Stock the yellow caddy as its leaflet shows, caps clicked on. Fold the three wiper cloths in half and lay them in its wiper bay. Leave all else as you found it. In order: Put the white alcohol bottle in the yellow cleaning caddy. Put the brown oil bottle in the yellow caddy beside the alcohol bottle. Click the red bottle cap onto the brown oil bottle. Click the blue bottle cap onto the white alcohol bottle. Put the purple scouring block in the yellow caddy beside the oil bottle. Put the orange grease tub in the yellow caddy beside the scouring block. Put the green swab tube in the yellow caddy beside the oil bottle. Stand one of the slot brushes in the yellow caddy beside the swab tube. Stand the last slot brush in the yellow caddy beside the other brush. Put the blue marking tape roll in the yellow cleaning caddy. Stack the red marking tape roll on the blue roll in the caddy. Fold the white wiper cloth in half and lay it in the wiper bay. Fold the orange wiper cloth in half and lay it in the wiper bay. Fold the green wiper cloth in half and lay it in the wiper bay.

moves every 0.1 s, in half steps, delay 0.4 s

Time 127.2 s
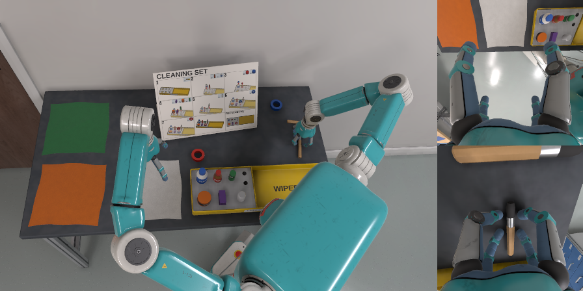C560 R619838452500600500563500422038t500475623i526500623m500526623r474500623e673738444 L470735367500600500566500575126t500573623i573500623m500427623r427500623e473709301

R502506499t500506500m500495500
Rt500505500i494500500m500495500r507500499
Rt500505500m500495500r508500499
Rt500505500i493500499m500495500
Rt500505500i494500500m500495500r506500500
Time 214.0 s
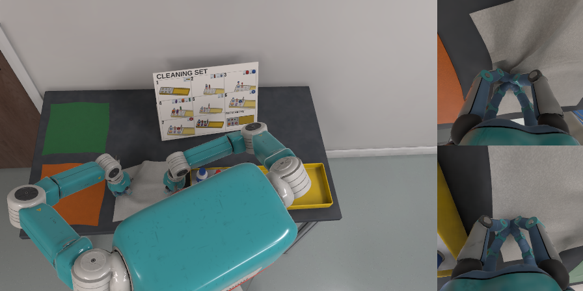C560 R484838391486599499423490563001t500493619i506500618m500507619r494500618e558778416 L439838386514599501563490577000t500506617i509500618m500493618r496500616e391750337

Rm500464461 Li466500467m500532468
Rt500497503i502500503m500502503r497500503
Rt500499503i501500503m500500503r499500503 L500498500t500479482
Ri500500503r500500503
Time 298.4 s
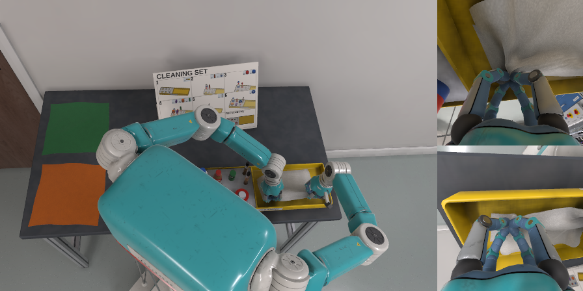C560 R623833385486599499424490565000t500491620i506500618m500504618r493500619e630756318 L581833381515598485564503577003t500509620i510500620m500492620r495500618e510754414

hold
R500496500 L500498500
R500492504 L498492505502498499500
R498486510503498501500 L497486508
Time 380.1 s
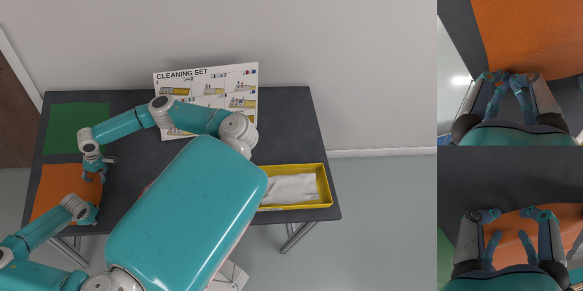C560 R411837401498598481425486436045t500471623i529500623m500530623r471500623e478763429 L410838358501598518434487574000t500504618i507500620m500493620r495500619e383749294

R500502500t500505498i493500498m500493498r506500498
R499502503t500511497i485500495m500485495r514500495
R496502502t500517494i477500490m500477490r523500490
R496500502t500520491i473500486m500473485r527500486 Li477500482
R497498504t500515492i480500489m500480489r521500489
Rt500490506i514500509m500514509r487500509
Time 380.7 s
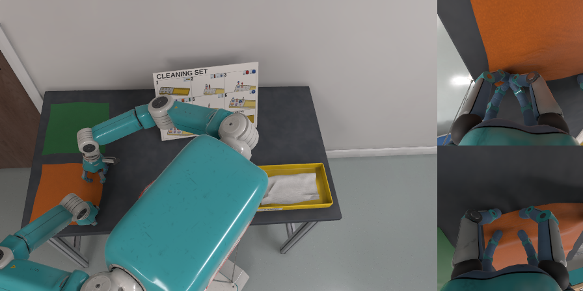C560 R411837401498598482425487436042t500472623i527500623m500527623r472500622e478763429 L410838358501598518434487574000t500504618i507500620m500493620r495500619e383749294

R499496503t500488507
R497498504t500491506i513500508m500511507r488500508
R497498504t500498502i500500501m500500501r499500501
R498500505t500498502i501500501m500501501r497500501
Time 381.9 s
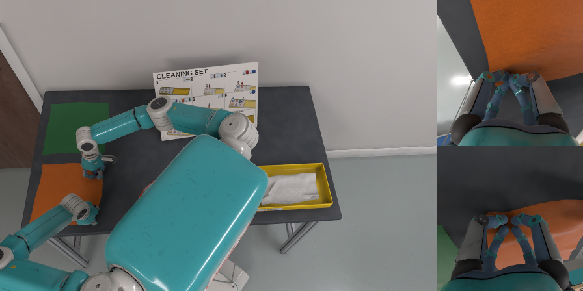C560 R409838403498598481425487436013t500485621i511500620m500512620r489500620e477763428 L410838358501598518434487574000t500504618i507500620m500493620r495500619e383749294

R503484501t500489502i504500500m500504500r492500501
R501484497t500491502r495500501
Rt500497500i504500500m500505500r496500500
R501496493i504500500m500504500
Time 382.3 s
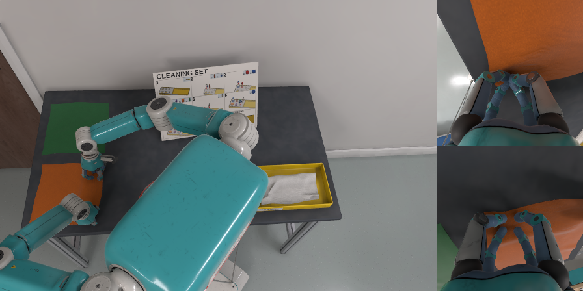C560 R409838403498598481425486436023t500483622i519500623m500519623r482500622e477763428 L410838358501598518434487574000t500504618i507500620m500493620r495500619e383749294

R501496493501500502500t500500499i505500500m500505500r497500500
R501496493503500501500t500499499i505500500m500504500r496500500
R500498496t500498499i504500500m500504500r496500500
R499498494t500496500i504500500m500504500r496500500
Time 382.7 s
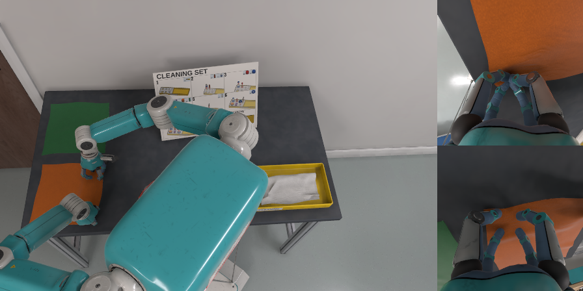C560 R409836403498598481425486436037t500472624i523500623m500523623r476500623e477762429 L410838358501598518434487574000t500504618i507500620m500493620r495500619e383749294

R502496495i504500500m500504500r496500500
R502496495501500502500t500495500i505500500m500505500r495500500
R501496493503500501500
R501498493t500495500i505500500m500505500r495500500
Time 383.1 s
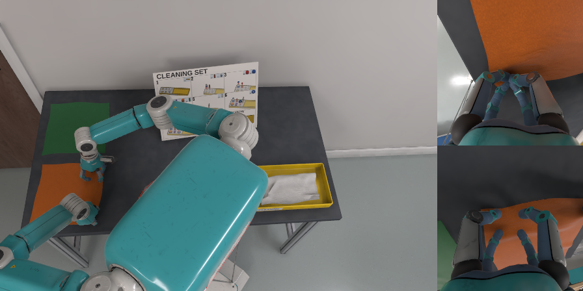C560 R409835401498598482425487435043t500472623i528500623m500528623r472500623e477762428 L410838358501598518434487574000t500504618i507500620m500493620r495500619e383749294

R501496493m500504500
R502496495t500495500i505500500m500505500r495500500
R500496496501500502500m500504500
R499498494t500495500i505500500m500505500r495500500
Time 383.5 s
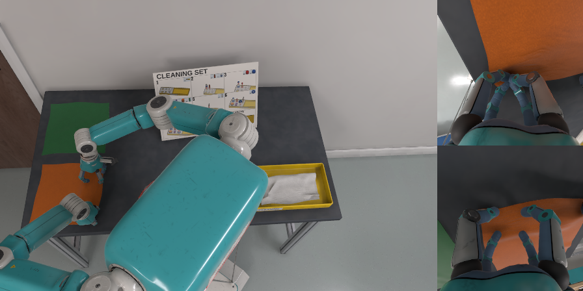C560 R409835400497599483425487435053t500467623i533500623m500533623r467500623e477762428 L410838358501598518434487574000t500504618i507500620m500493620r495500619e383749294

R501498493503500501500m500504500
R502502495
R501506497500500500500
R500508500
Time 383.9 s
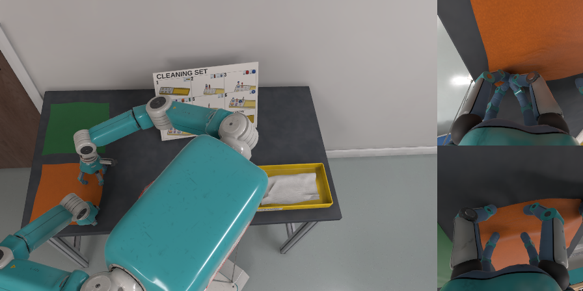C560 R409835399497599484425487435063t500461623i538500623m500538623r462500623e476762428 L410838358501598518434487574000t500504618i507500620m500493620r495500619e383749294

R500506500
hold
hold
R500500500t500501500i499500500m500499500r501500500
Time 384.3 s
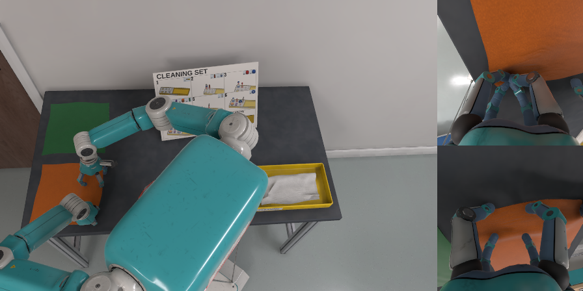C560 R409836398497599485425488435069t500458623i541500623m500541623r459500623e476762427 L410838358501598518434487574000t500504618i507500620m500493620r495500619e383749294

R498500501t500505499i493500499m500493499r507500499
Rt500508499i489500498m500489498r511500498
R499500503t500506500i492500499m500492499r509500499
R499500503t500507500i491500499m500491499r509500499
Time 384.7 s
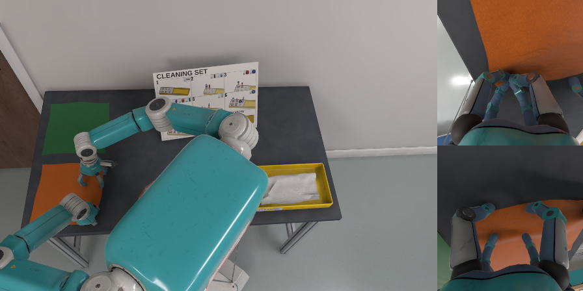C560 R409837398497599485425487435070t500458623i541500623m500541623r459500623e476763427 L410838358501598518434487574000t500504618i507500620m500493620r495500619e383749294

R497498504t500499501i502500501m500502501r499500501
Rt500499500i505500501m500504501r495500501
R496500502t500499500i504500501m500504501r496500501
R497500504t500500501
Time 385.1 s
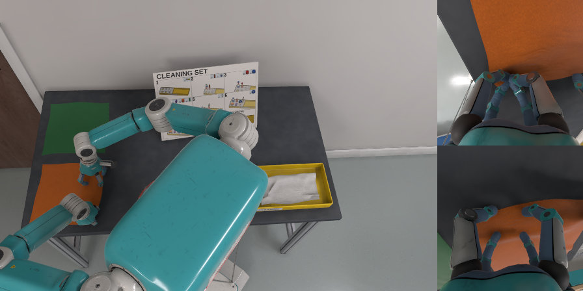C560 R408837399497599485425488435055t500464622i533500622m500533622r467500622e476763426 L410838358501598518434487574000t500504618i507500620m500493620r495500619e383749294

Rt500502501i499500501m500499501r501500501
R499500503t500502500i495500499m500495499r505500499
R497500504t500507498i489500497m500489497r511500497
R497500504t500507498i488500497m500489497r512500497
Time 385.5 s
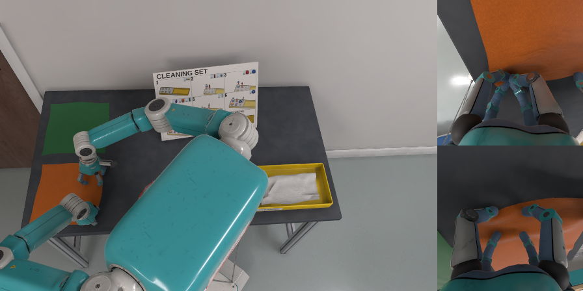C560 R408837399497599485425488435055t500465622i534500623m500534623r466500623e476763426 L410838358501598518434487574000t500504618i507500620m500493620r495500619e383749294

R498500501t500506498m500492498
R498498501t500505499i494500499m500494499r506500499
R499498503m500496500
Rt500501501i499500501m500499501r501500501
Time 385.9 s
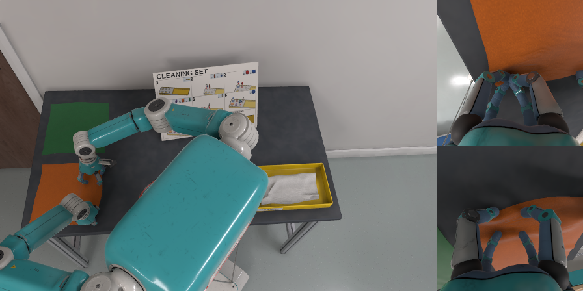C560 R407837400497599485425488435048t500468623i530500622m500529622r471500622e475763425 L410838358501598518434487574000t500504618i507500620m500493620r495500619e383749294

Ri501500501m500501501r499500501
Ri502500501m500502501r498500501
Rt500500501i502500501m500502501r498500501
Rm500502501
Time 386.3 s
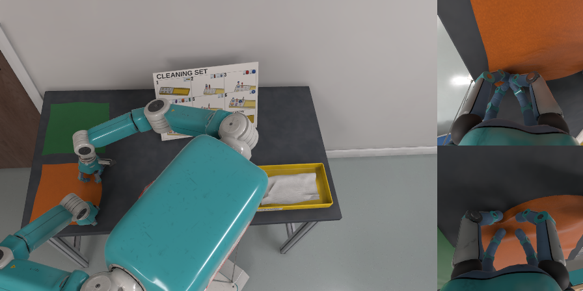C560 R407838400497599485425487435032t500475621i521500620m500521620r480500620e475763425 L410838358501598518434487574000t500504618i507500620m500493620r495500619e383749294

R500498500t500499501i503500501m500502501r497500501
R498498501i503500501m500503501r498500501
R499498503i503500501m500503501r496500501
R499500503t500501501i500500501m500500501r499500501
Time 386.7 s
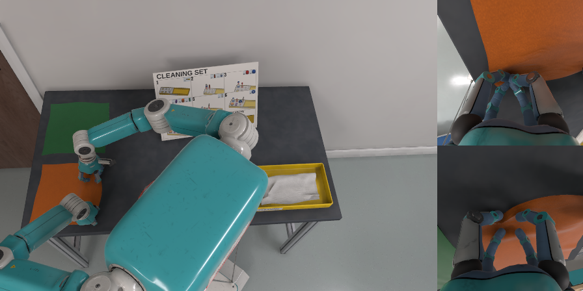C560 R407838401497599485425487435033t500475622i522500621m500522621r479500621e475763425 L410838358501598518434487574000t500504618i507500620m500493620r495500619e383749294

R499500503t500506498i491500497m500490497r510500497
R497500504t500514494i479500490m500479490r522500490
R497500504t500521489i471500483m500470483r530500482
R499498503i477500487r523500486
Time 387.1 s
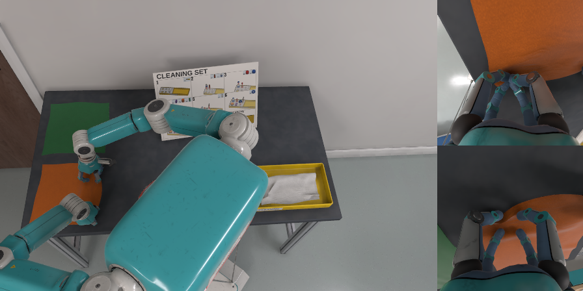C560 R406838401497599485425487435036t500475622i524500622m500525622r476500622e475763425 L410838358501598518434487574000t500504618i507500620m500493620r495500619e383749294

R499498503t500510496i487500494m500486493r514500493
R499498503
R499498503t500511494i487500492m500485491r515500491
Rt500512493i486500491m500484490r516500489
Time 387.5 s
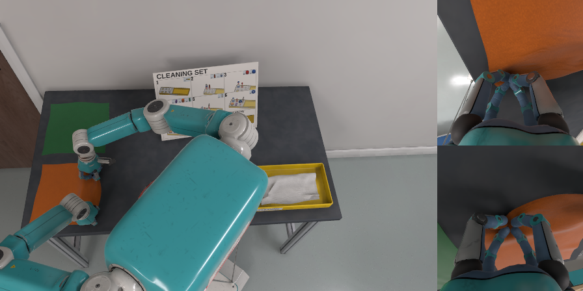C560 R406838402497599485425488435006t500488617i507500615m500507615r493500615e475763424 L410838358501598518434487574000t500504618i507500620m500493620r495500619e383749294

R499500503t500513493i485500490m500483489r517500489
R500500504
R500500504t500514492r518500488
R500500504i484500489m500482488
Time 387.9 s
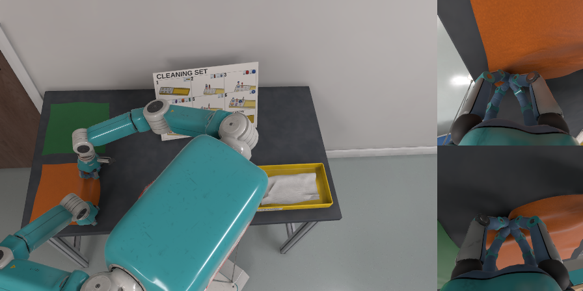C560 R405838402497599485425487435005t500489619i506500616m500507617r494500617e474762424 L410838358501598518434487574000t500504618i507500620m500493620r495500619e383749294

R499500503
R500500504i483500488m500482487
R498500505t500515491r519500487
hold
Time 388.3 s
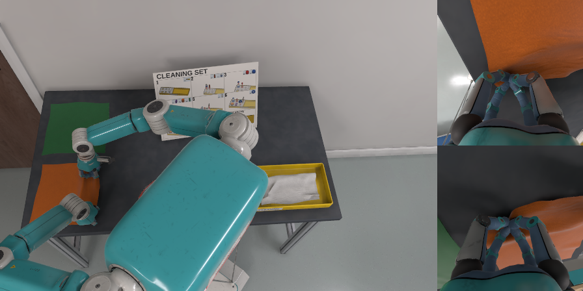C560 R405838403497599484425487435004t500489619i506500617m500507618r494500618e474762424 L410838358500598518434487574000t500505618i507500620m500493620r495500619e383749294

R500502504m500481487
Ri482500488
Rr519500486
Ri482500487m500481486
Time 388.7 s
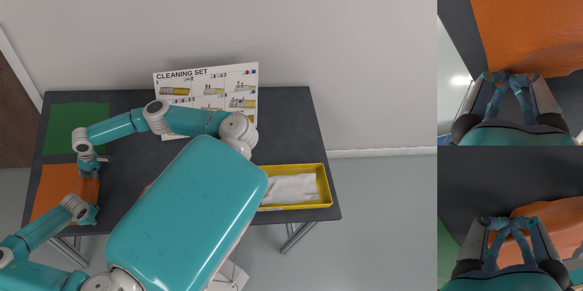C560 R405838403497599484425487435004t500489620i506500617m500507618r494500618e474762423 L410838358500598518434487574000t500505618i507500620m500493620r495500619e383749294

R500502504t500516490r520500486
hold
R500500504 L500496500500498500500
R501490502502494499500 L498486501498494501500
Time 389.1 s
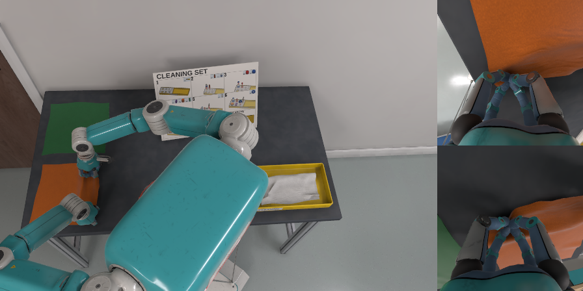C560 R405838403497599484425487435004t500489620i506500618m500506618r494500618e474762423 L410838358500598518434487574000t500505618i507500620m500493620r495500619e383749294

R502476499502488499500m500480486e493482508 L498474501497488499500
R500460496504482498500i482500487r520500485 L498458501496482500500e495476503
R504446494504478498500 L500446500496478500500e494466505
R506440495502482499500m500480485 L502442499497484499500
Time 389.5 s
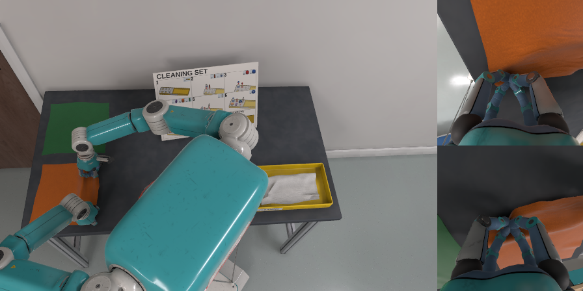C560 R405838403497599484425487435004t500489620i506500618m500506618r494500618e474762423 L410838358500598518434487574000t500505618i507500620m500493620r495500619e383749293

R505440496 L502442499497492499500
R504442498499498498500 L502442499
R506442499 L504442500500502500500
R506440499 L504442498m500524481
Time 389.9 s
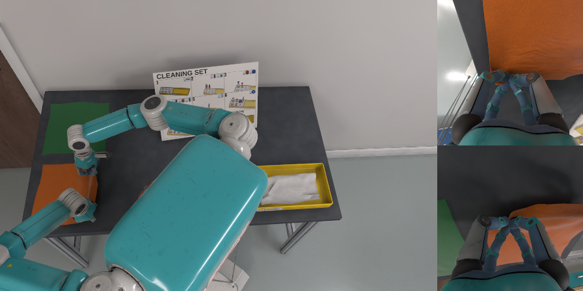C560 R405830403500599486434490426004t500489620i505500618m500506619r494500619e473757425 L410830359499599515425489565000t500504618i507500620m500493620r494500619e382744294

R506440499 L504440500
R506442499 L504442498
R506442499502502499500 L504442500e498462496
R509442500 L504442500500502500500e498456501
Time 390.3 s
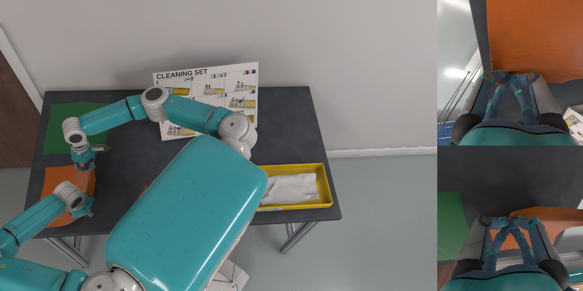C560 R406818403501599486436490424004t500489620i505500618m500506619r494500619e473751430 L410818359498599514423490563000t500504618i507500620m500493620r494500619e380736293

R510442502500502500500e499490512 L507442501e500462500
R514446502e510474522 L512444501
R514440502 L512440503500502500500
R519444502500502500500 L513444500
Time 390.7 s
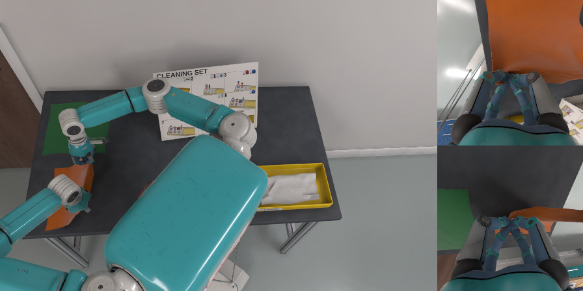C560 R407805403501599486436490424004t500489620i505500618m500506619r494500619e474745434 L411805359499599514423490563000t500504618i507500620m500493620r494500619e380728291

R517444503 L513444500498502501500
R517444503500502500500 L512444503500502500500
R517444503 L512444503500502500500
R516442501500502500500 L514444502500502500500
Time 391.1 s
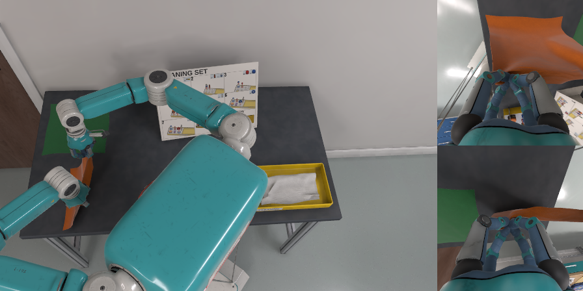C560 R409793403501599486435490425004t500489620i505500618m500506619r494500619e475739438 L412793359499599514424490564000t500504618i507500620m500493620r494500619e380720291

R517442503500504500500 L514442502500502500500
R517444503 L514442502500502500500
R519444502 L513444500500502500500e510464502
R517444503500502500500 L513444500499502498500
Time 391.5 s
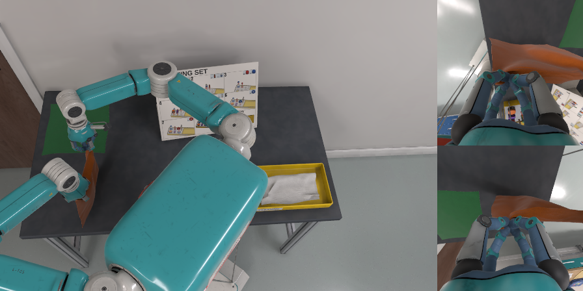C560 R412781404500599486434490426004t500489620i505500618m500506619r494500619e477734442 L415781360499599514425490565000t500504618i507500620m500493620r494500619e381713291

R517442503 L514442502499502498500
R517444503501502497500 L514442502500502500500
R516444501e509464505 L514444502500502500500
R516444501500502500500 L514444502500502500500
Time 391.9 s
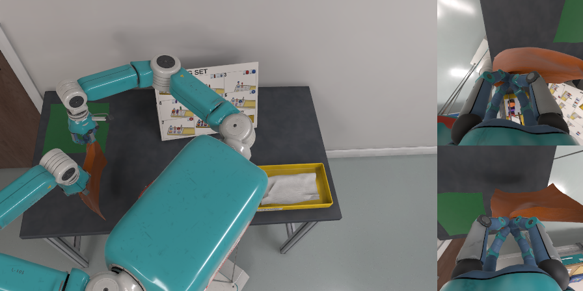C560 R416769405500599486433490427004t500489620i505500618m500506619r494500619e479728444 L418769361499599514426490567000t500504618i507500620m500493620r494500619e382706292

R517444503 L514444502500502500500
R514454502500502500500 L512454501
R510468502e505474502 L507468501500502500500
R504482500 L504482500
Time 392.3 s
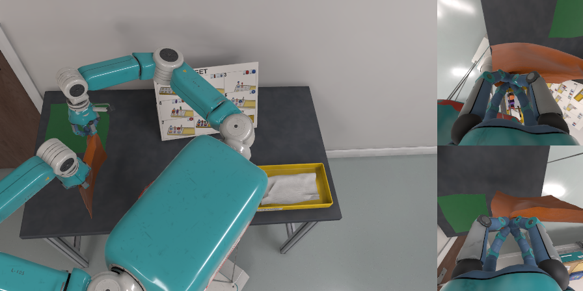C560 R419757405501599486431490428004t500489620i505500618m500506619r494500619e480721445 L420757361500599514427490568000t500504618i507500620m500493620r494500619e384700292

hold
hold
hold
hold
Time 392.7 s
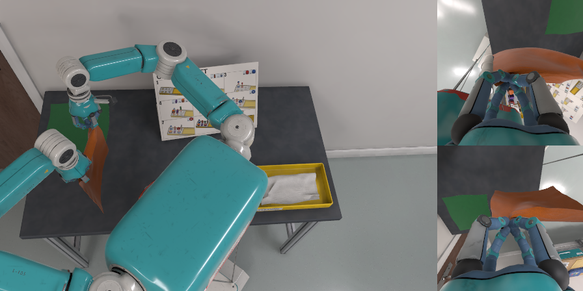C560 R422748406500599486430490429004t500489620i505500618m500506619r494500619e482715446 L422748362500599514428490569000t500504618i507500620m500493620r494500619e386695292

hold
L501498497
hold
hold
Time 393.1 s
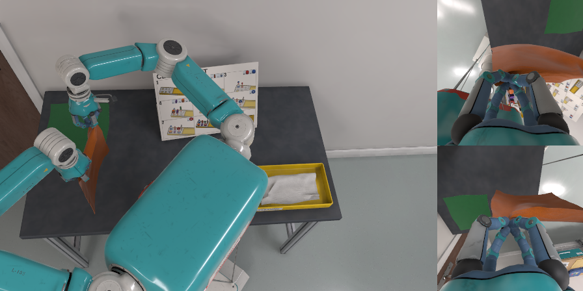C560 R422747406500599486430490429004t500489620i505500618m500506619r494500619e482714446 L423747362500599514428490569000t500504618i507500620m500493620r494500619e386695293

hold
hold
hold
hold
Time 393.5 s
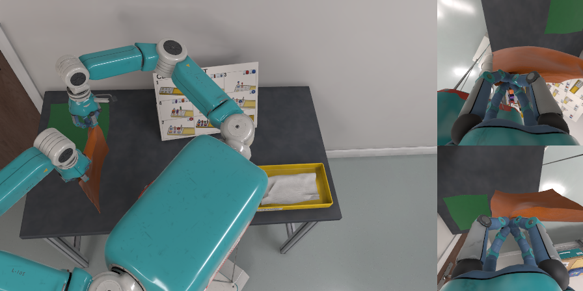C560 R422747406500599486430490429004t500489620i505500618m500506619r494500619e482714446 L422747362500599514428490569000t500504618i507500620m500493620r494500619e386695292

hold
hold
R503496501 B499501500
B491501500
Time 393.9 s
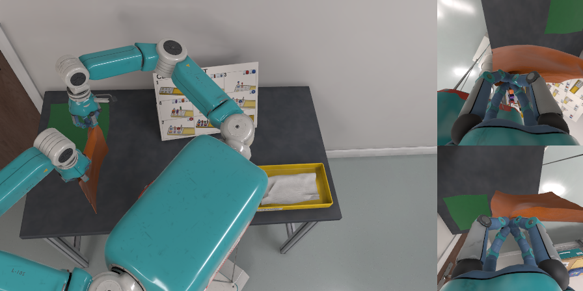C560 R422747406500599486430490429004t500489620i505500618m500506619r494500619e482714446 L422747362500599514428490569000t500504618i507500620m500493620r494500619e386695292

B476501500
B464499507
B459498513
L505496493501500502500 B463498511
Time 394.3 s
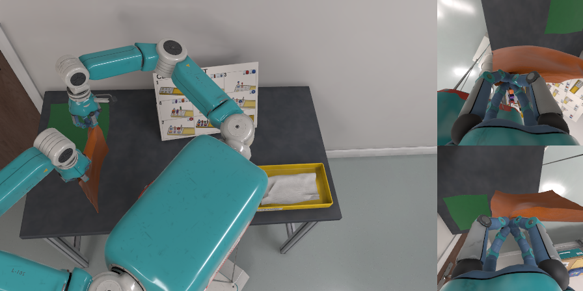C560 R422747406500599486430490429004t500489620i505500618m500506619r494500619e482714446 L423747362500599514428490569000t500504618i507500620m500493620r494500619e386695292

R495502504 B475498511
L491502509 B490498509
B498498502
B499497492
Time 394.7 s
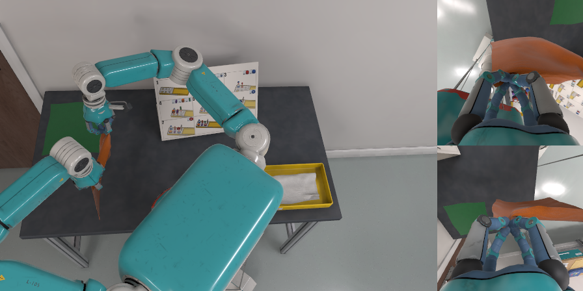C560 R435747398500599486429490430004t500489620i505500618m500506619r494500619e496714438 L435747354500599514430490570000t500504618i507500620m500493620r494500619e397695286

B500497483
B500497473
B500496466
R499498503 B501496460
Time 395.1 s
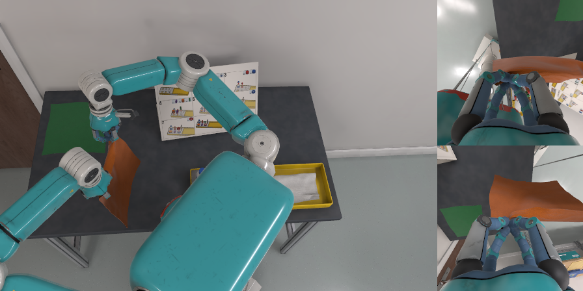C560 R438747394500599486430490429004t500489620i505500618m500506619r494500619e499714434 L438747350500599514429490569000t500504618i507500620m500493620r494500619e402695281

R502498504 L501498502 B501495456
B500493453
L502498499 B500491449
L502498499 B500489445
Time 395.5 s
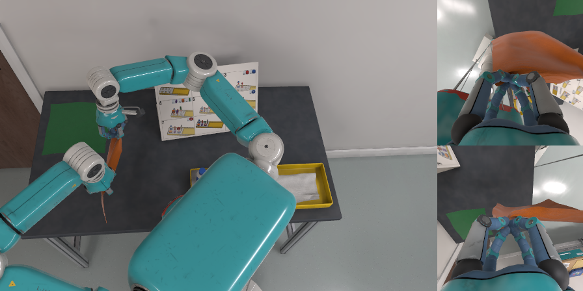C560 R444747398499599486426490434004t500489620i505500618m500506619r494500619e507714435 L441747354501599514433490574000t500504618i507500620m500493620r494500619e400695288

Lm500525480 B500487442
B500486437
R501498502 B500483434
B499481433
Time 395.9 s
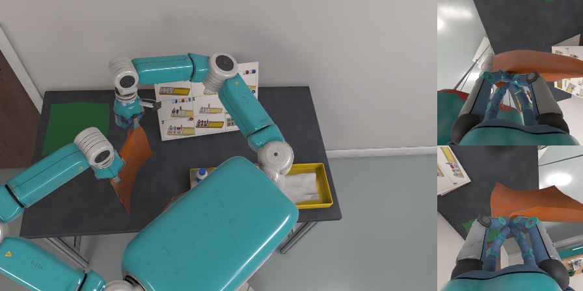C560 R456747408497599486417490445004t500489620i505500618m500506619r494500619e523714434 L447747365503599514445490583000t500505619i506500619m500493621r495500619e396695305

B499478432
R502498499 B499476427
B499473426
L503498501 B499470428
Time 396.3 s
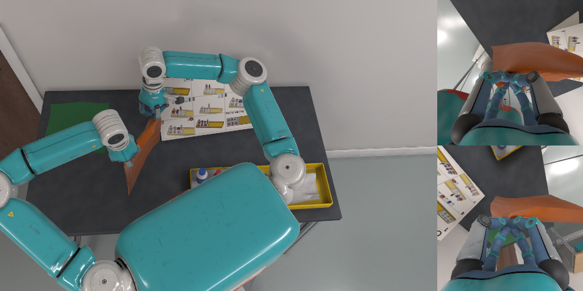C560 R473747418494599487407490463004t500489620i505500618m500506619r494500619e545714431 L456747378505599513463490592000t500505619i507500620m500493621r495500619e394695330

B499467427
B498463432
B498460436
B498457435
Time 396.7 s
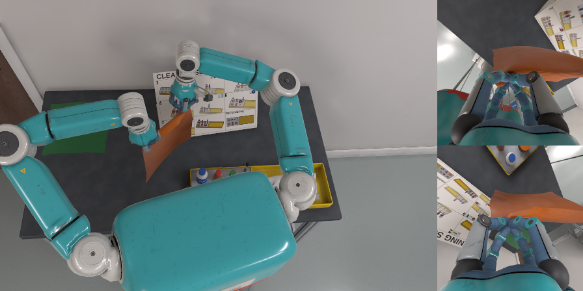C560 R497747426491599489401490486004t500489620i505500618m500506619r494500618e569714421 L470747391508599511485490598000t500505619i507500620m500493621r495500619e399695358

B498453439
B498450439
R499496498 B499448434
B501445428
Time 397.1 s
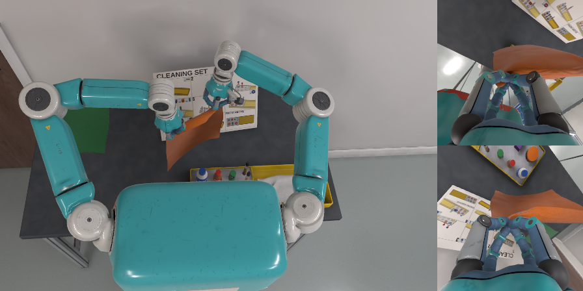C560 R524747428489599492401490513004t500489620i505500618m500506619r494500618e592714404 L489747402511599509512490599000t500505619i507500620m500493621r495500619e412695389

L502498499 B503443422
R507500501500502500500 B506441430
Li478500483 B508439451
R494496501 B508437461
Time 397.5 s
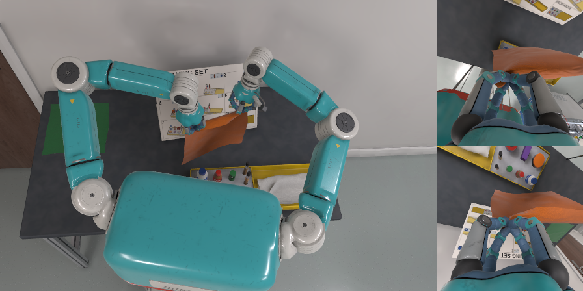C560 R543747425487599494406490532003t500490620i505500618m500506619r494500618e606714388 L504747405513599506531490594000t500505619i506500619m500493621r495500619e426695409

B508435467
L502498499 B507433471
R503500501 B506431475
B505429481
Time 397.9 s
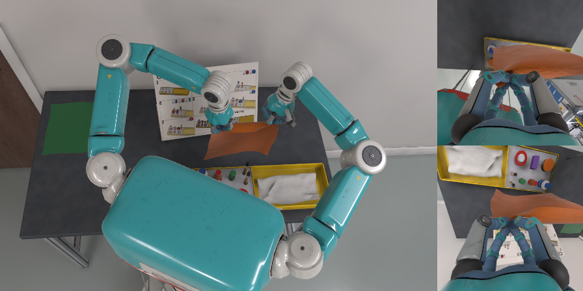C560 R569747415486599497418490556003t500490620i505500618m500506619r494500618e619714363 L526747407514599503555490583000t500505619i506500619m500493621r495500619e451695430

Rt500516490 B504428487
B504426493
Ri482500486 B504425499
Rr520500485 B503424505
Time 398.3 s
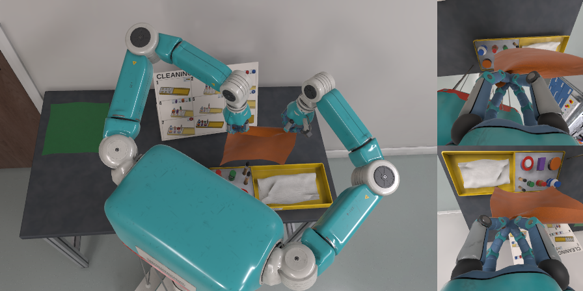C560 R583747408486599500427490568003t500490620i505500618m500506619r494500618e624714349 L539747407514599501567490574000t500505619i506500619m500493621r495500619e468695441

R497496499500498500500 B502423511
hold
L495496498
hold
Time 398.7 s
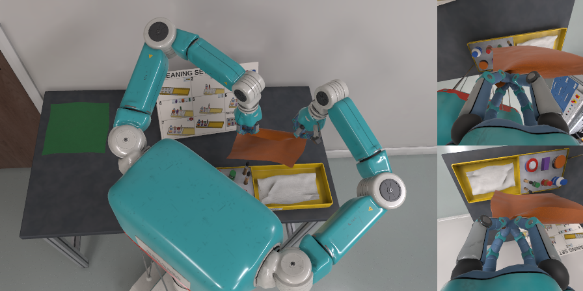C560 R590747404486599501434490574003t500490621i505500618m500506619r494500618e627714341 L546747406514599499573490567000t500505619i506500620m500493621r495500619e479695447

L503498496
hold
hold
L494498505
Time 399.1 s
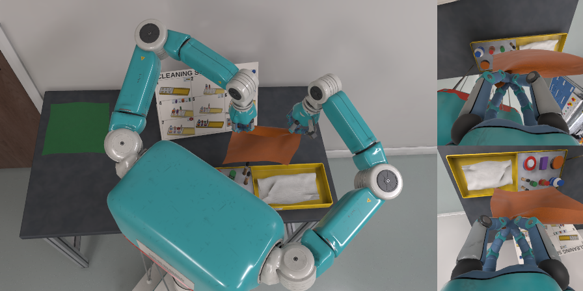C560 R585747408486599500429490569003t500490621i505500618m500506619r494500618e626714347 L541747408514599500569490572000t500505619i506500619m500493621r495500619e472695444

hold
hold
hold
R506500499 B500500503
